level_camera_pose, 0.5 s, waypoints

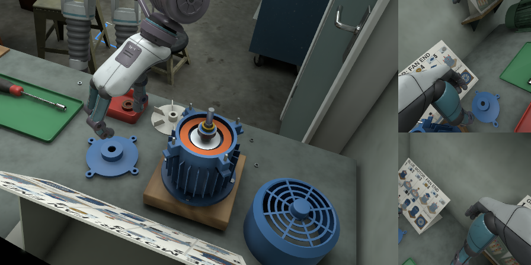R -383 256 434, 0 100 0, -4 0 -100, 119, tips 21 -14 152, 30 130 154, 6 130 155. L -97 469 459, -1 100 2, 64 -1 77, 63, tips 21 -16 154, 33 -100 155, 9 -100 155. Base. Camera 621, 9 73 67, 99 -12 0
R404564359500600500496500400119t500500500i500500500m500500500 L476617365499600502564499577063t500500500i500500500m500500500 B500500500

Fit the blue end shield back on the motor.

R404564358 L468637367500600500556500583058t500498499i500503500m500503500
